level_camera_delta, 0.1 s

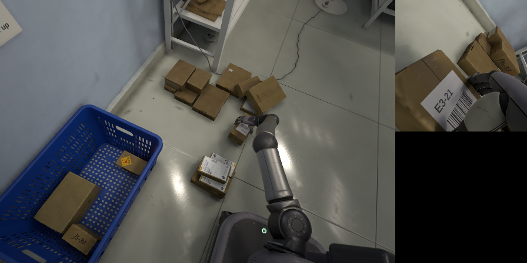R 367 1022 551, -1 100 1, -82 -1 57, 81, tips 13 -14 101, 17 92 102, 3 89 105, -11 92 100. Base. Camera 1104, 9 89 45, 100 -10 0

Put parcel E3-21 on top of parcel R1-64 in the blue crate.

R485457512512502506496t497507501i500491503m500486501r500500500 B500500500
